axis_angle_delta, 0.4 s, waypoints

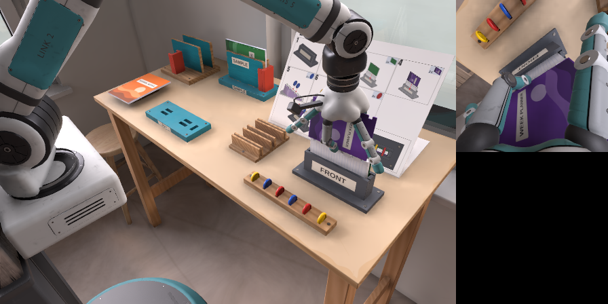R 601 -287 932, 9 0 -100, 99 6 9, 15, tips 0 -15 147, 110 -36 132, 9 12 146, -9 13 147, -112 -36 130. Camera 70 -624 1395, 44 65 -61, 78 -62 -10

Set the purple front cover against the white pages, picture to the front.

position: 0.0 0.0 0.0; rotation: -0.19 -0.98 0.06 0.9; gripper: 0.0; thumb: 0.0 0.8 0.0; index: 0.3 -0.1 -0.3; middle: -0.3 -0.4 0.0; ring: 0.4 -0.6 0.0; little: -0.1 0.0 -0.1
